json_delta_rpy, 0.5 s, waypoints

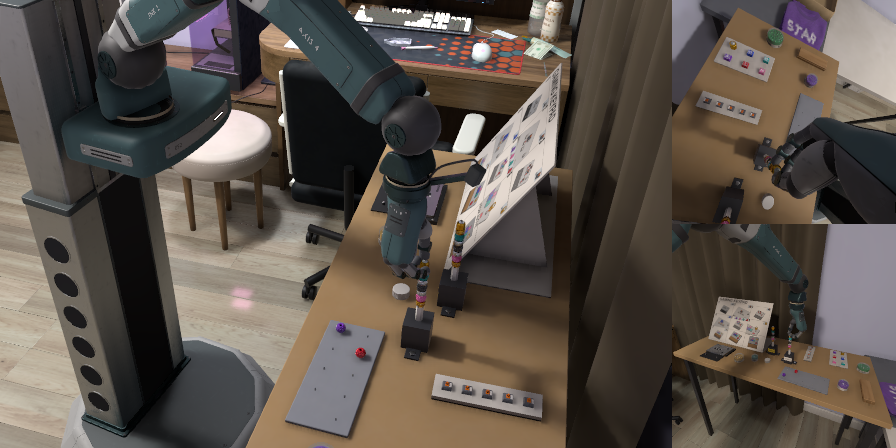R 651 -126 169, 17 58 -80, -22 -77 -60, 1, tips 12 37 123, 24 57 125, 5 49 122. Camera 866 -936 828, -33 74 -58, 91 41 1

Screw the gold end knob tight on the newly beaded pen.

{"arm": {"position": {"x": -1.9, "y": 3.2, "z": -1.7}, "rotation": {"roll": 0.3, "pitch": 0.4, "yaw": -56.5}, "grip": 0.00, "thumb": {"thumb_x": 6.3, "thumb_y": 18.6, "thumb_z": -7.2}, "index": {"index_x": -2.5, "index_y": -10.7, "index_z": -4.3}, "middle": {"middle_x": 0.0, "middle_y": -3.5, "middle_z": -1.5}}}
